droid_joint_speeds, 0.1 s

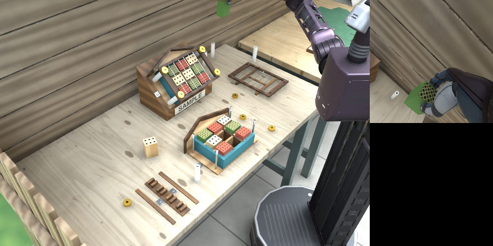R joints 157 77 -135 65 76 -81 24, 421 -615 360, 0 0 -100, 72 -69 0, 34, tips 12 15 104, 20 62 105, 5 62 105, -8 34 48, -18 34 44. Torso joints 663. Base. Camera 636 1008 1076, -1 -74 -67, -100 2 0

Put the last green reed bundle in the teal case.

[-0.32, -0.27, 0.12, 0.48, 0.06, -0.03, 0.76, 0.76, 0.000, 0.000, 0.000, 0.000, 0.000, 0.000, 0.000, 0.000, 0.000, 0.000, 0.000, 0.000, 0.000, 0.000, 0.000, 0.000, 0.000, 0.000, 0.00]
